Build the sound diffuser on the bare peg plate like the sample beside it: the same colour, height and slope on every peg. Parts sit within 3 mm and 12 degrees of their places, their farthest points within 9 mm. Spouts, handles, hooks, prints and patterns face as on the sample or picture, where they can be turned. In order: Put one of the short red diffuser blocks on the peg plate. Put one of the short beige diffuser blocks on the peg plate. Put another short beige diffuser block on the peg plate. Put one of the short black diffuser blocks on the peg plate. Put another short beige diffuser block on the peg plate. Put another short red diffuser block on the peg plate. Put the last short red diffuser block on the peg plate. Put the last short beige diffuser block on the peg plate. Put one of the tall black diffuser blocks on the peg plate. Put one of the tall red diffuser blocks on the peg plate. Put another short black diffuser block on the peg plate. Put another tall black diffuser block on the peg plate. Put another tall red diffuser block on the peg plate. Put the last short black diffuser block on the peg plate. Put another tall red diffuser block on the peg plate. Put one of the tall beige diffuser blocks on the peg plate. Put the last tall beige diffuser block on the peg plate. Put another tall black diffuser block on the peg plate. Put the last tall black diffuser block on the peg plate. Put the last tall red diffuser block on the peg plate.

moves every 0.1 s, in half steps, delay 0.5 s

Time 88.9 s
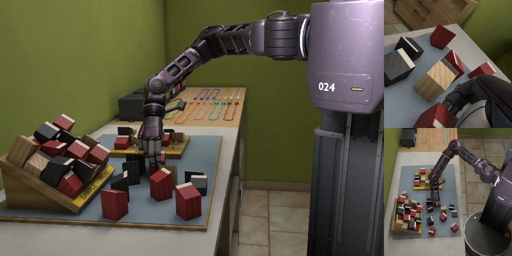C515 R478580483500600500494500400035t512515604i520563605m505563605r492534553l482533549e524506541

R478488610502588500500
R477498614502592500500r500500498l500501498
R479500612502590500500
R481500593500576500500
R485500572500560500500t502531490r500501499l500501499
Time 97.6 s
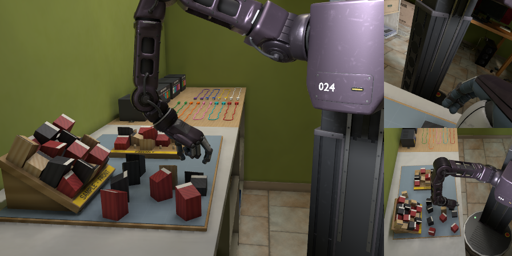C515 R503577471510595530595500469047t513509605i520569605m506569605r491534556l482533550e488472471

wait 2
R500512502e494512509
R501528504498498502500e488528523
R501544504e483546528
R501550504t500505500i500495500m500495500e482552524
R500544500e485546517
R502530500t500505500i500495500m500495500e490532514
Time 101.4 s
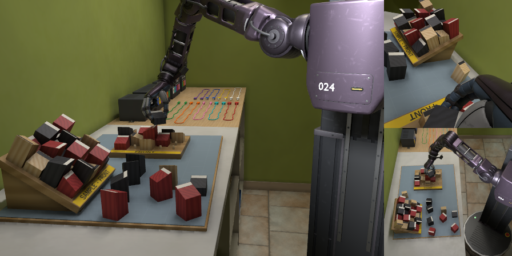C515 R472565544508595470403500474034t513516605i520562605m506562605r492534548l482535543e510476525

hold
hold
hold
hold
R501500496
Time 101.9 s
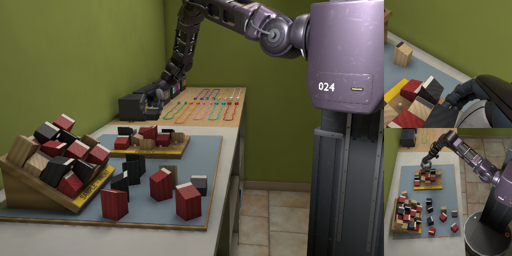C515 R468565555495595469401500514034t513516605i520562605m506562605r492535547l482535543e510476526

R501500494
hold
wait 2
R504504499500502500500
R506512499502504500500
R504522497
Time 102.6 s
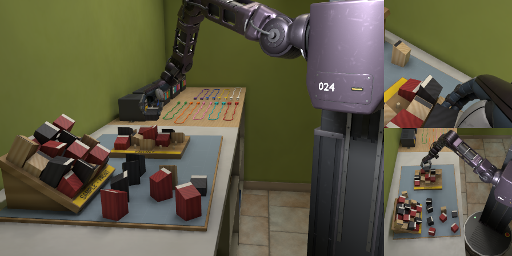C515 R468565555495595470401500514034t513516605i520562605m506562605r492535547l482535543e510475526

R501530496
R500540498
R502548498
R501550496
R501550494
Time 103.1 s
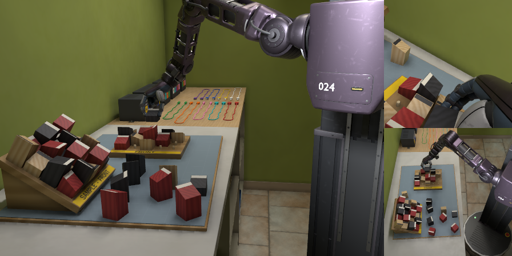C515 R468567555495595470401500516034t513516605i520562605m506562605r492535547l482535543e510477526

R499540494502498502500
R499528496500496502500
R500522498500494500500
R502520498500492500500
R502526498
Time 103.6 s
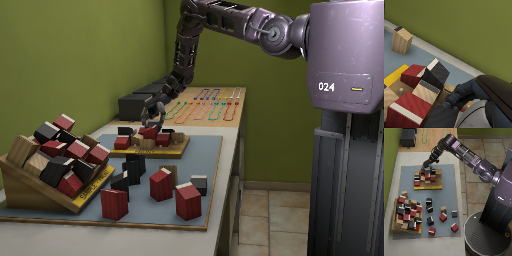C515 R468579555495595470401500516034t513516605i520562605m506562605r492535547l482535543e508486528

R499528496500496500500
hold
hold
hold
R501510496t500517496i499492498m499493498
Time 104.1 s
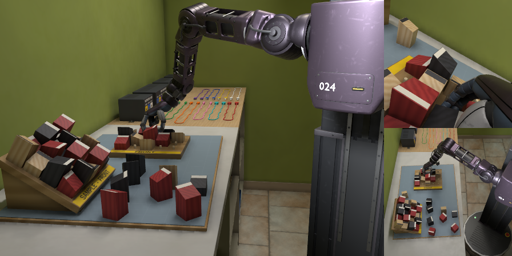C515 R468584555496595470401499511034t514516605i520562605m506562605r492535547l482535543e507492529

R499506496t500501500i500500501m500499500
R499502496t500498500i500502500m500502500
R499498496t500496500i500504500m500504500
R502492498t500494499i500507499m500508500r500500501l500500501
R502490498t499495500i500505500m500505501r500499505l501498502
R502480498t499498500r500499504l500498504
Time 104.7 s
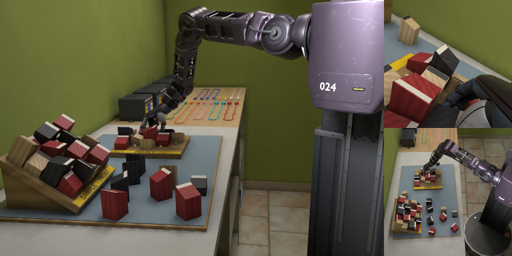C515 R468585555496595470401499510036t514514605i520563605m506562605r492535547l482535543e506494528

R502468498t499501500l500499503
R502442498r500500502
R501424494500498498500l500501503
R498422478502486500500r500500502
R496436458504472499500r500500502l500500501
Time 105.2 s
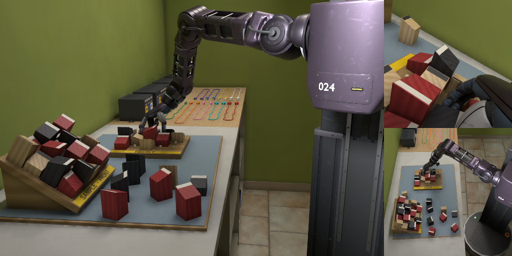C515 R468584555496595470401499510050t514507604i520569605m506569605r492534551l482533545e507492528

R494462426508450500500l500500501
R491484400510432500500r500500502
R489496378513418504500l501499501
R489498368511410506500l501499501
R490498365512408508500
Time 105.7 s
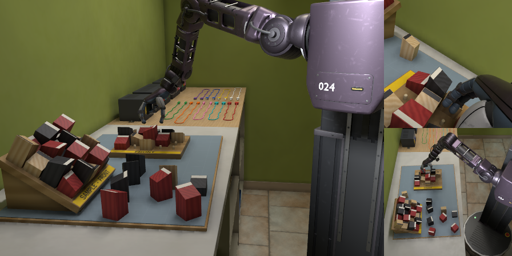C515 R468569551499596471400499502048t513509604i520569605m506569606r492534553l482534549e510478526

R490498363510408508500
R490500363508408511500
R492500365506408511500
R492500365505408513500
R493500369503410514500e461510455
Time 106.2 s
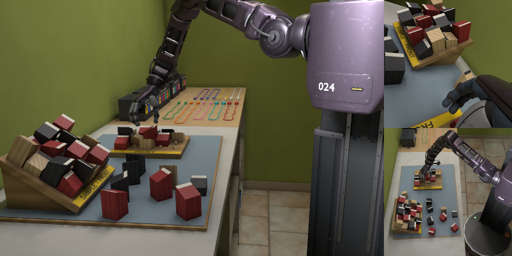C515 R465567524511598485420500440048t513509604i520569605m506569606r492534555l482533550e508471521

R494510375501414514500
R494518387498422513500
R496524415498442509500
R496522448497464505500
R499514476498482502500
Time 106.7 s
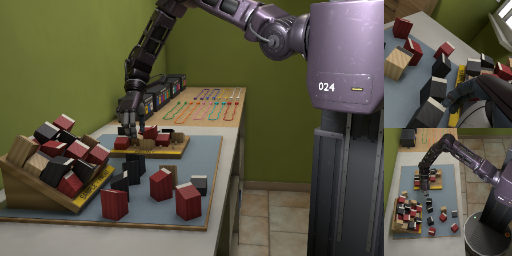C515 R462567490506600500492500400048t513509604i520569605m506569606r492534555l482533550e500471511

R502504491
hold
hold
hold
hold
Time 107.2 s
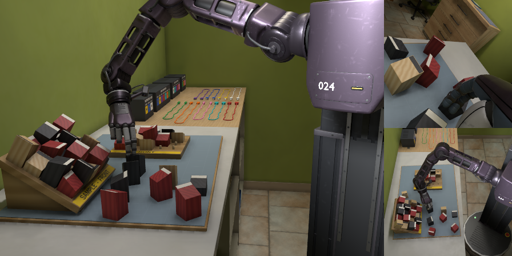C515 R461572474500600500529500404048t513509604i520569605m506569606r492534555l482533550e493477504

hold
R502500500
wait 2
R502512500
R502524502
R502538502
R502544500t500505500i500495500m500495500
R502538498
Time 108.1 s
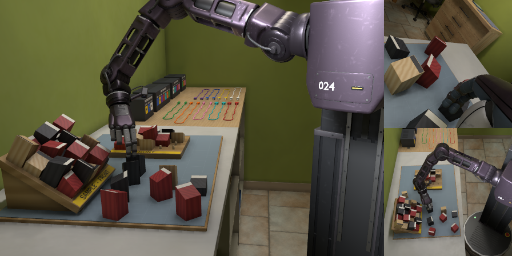C515 R461572474500600500529500404048t513509604i520569605m506569606r492534555l482533550e493477504

R502526498t499505500i500495500m500494500
R502512500t499504500i500495500m500494500
R502506500t499500500i500495500m500499500
R502502500t501505500i500498500m499497499
R502500500t502518497i499493499m499492497r500500498l500500498
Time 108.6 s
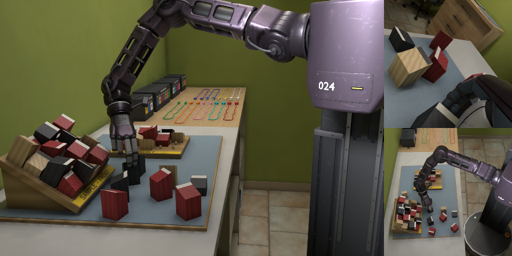C515 R461580475500600500529500404041t513512604i520566605m506566606r492534555l482533550e491485505

R502486500t503529492i499488497m499486495
R502466500t503531490i499485496m500485494r500500497l501500498
R502436498t503531490i499483496m500483495l501500498
R504414499500502502500r500500498
R503408504500506500500r500500498l500500498
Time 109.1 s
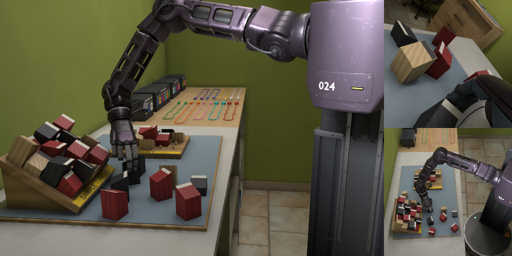C515 R461582475500600500529500404036t513514604i520563606m505563605r492534555l482533550e491486506

R501418514500516500500r500500498l500500498
R497446537500536500500e531456512
R494472562500558500500m499484494r500500498l500501498e536468528
R492490585500578500500e539480541
R492496595500590500500e542482547
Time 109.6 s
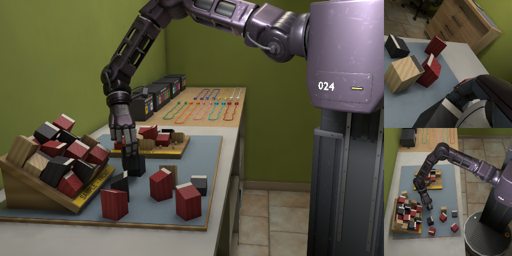C515 R461567475499600500527500404034t513515605i521562605m506562606r492534551l483533547e495473505

R491500600500596500500t503532489r499501498l500501499e543484545
R491500600500598500500
R491500600500596500500
R491500600500596500500
R489500600502596500500
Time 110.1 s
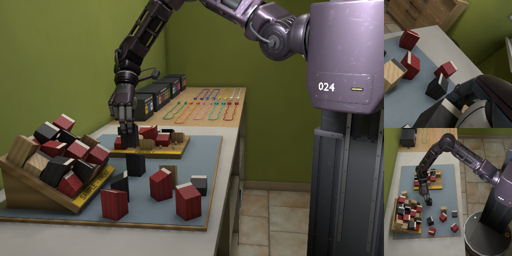C515 R459560491499600500477499403034t513515605i521562605m506562605r492534549l482534544e504465512

R488498598502596500500
R488498596502594500500r500501499
R492498585500586500500
R494500564500564500500
R496498542502542500500
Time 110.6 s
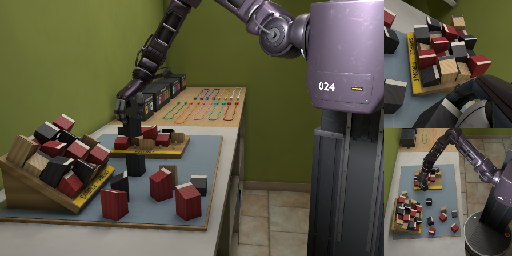C515 R457560518500600499409499458034t513516605i521562605m506562606r491535547l482534543e515463522

R496498519502522500500
hold
hold
hold
hold
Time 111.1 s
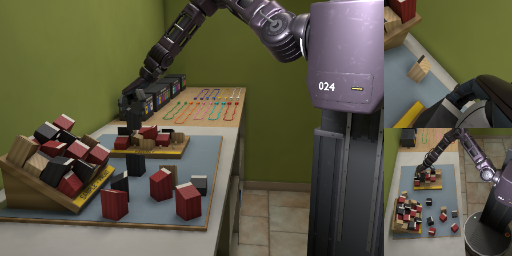C515 R455560535500600499401500513034t513516605i521562605m506562606r491536547l482535543e528470535

hold
hold
R499498494
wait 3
R499514494502500500500
R498528492504500497500
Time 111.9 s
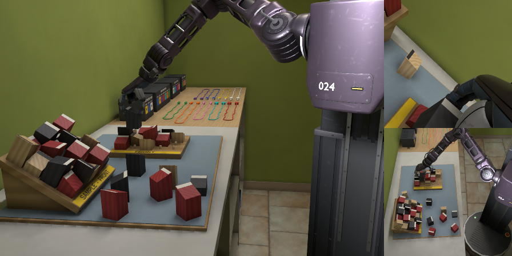C515 R455560535500600499401500515034t513516605i521562605m506562606r491536547l482535543e528471536

R499538494
R499538496
R502536498
R502532498
R502532500
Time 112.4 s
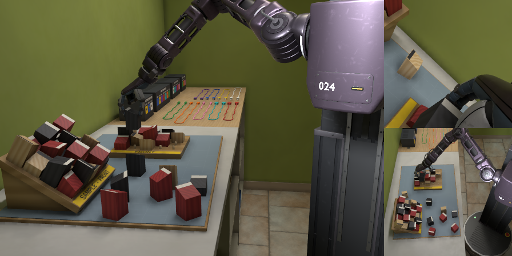C515 R454562535500600500401500514034t513516605i521562605m506562606r491536547l482535543e528474537

R502530500
R502528498t504532489r500501500l500501500
R502522498
R500520498
R500520498
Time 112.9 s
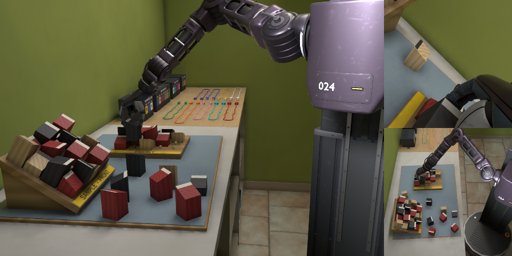C515 R454571535501600501401501515034t513516605i521562605m506562606r491536547l482535543e526482539

R502524498
R502528498
R500522498
hold
hold
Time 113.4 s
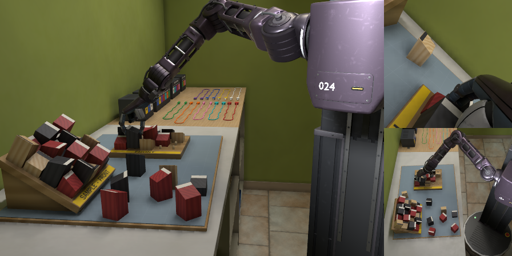C515 R454577535501600501401500515034t514515605i521562605m506562605r491536547l482535543e526487540

R502508498t502524493i498488497m499488497
R502506498t501509498i499496499m500496499
R502502498t500499500i500501500m500501500
R502500498t500497500i501503500m500503500
R502496498t500495500i501505500m500505500
R502494498t500491500i500509500m500510500r500498502l500498502
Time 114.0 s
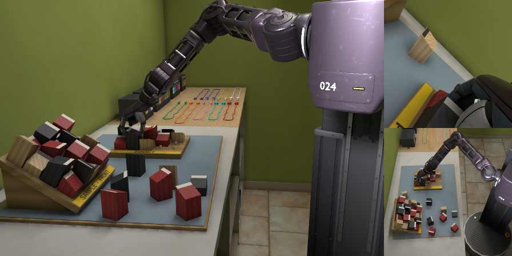C515 R454579535500600501401500515034t513515604i521562605m506562605r491536547l482535543e525489540

R502482498500500502500t499494500i499506500m499507500r500499503l500499502
R501466496t499498500m499503500r500498505l500498504
R504440489500496502500r500500504
R508426478502486500500r500500502l500500501
R517432450506464501500t500501500i500499500r500500502l501500501
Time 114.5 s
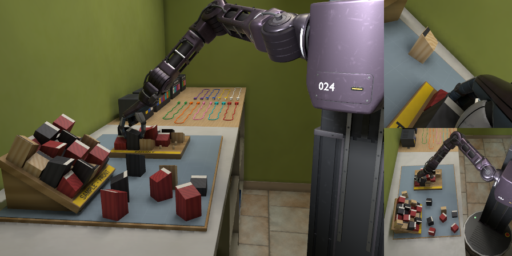C515 R454579535501600501401501515043t513511604i521567605m506566605r491536547l482535543e525488540

R528454421510442500500l501500501
R537480395513422502500r500500502
R543494384515412503500r500500502l500500501
R545502375513404506500l500500501
R547502375514404508500l500500501
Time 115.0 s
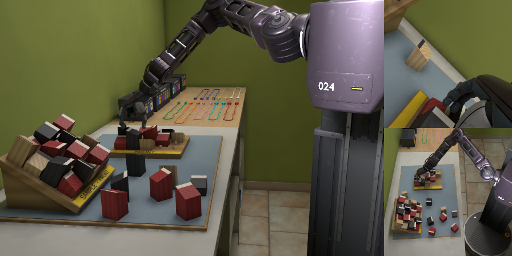C515 R455567533500600502400500509052t513507604i520571605m505571605r492535552l481533547e528476538

R548502377512406510500l500500501
R548502377508404511500
R546502377507404513500
R546504379505404513500
R546504379503404514500
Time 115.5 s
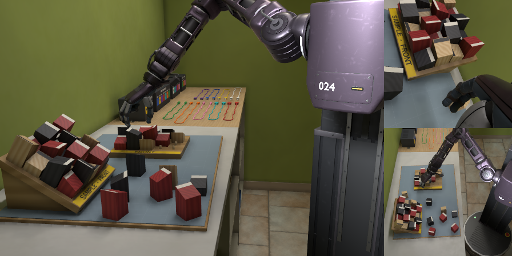C515 R464563507492599511418500443051t513507604i520571605m505571605r492534555l482533549e526469534

R545506383501406514500
R543524386497410515500
R539542397494418513500
R530546423496438509500
R519538450497458505500
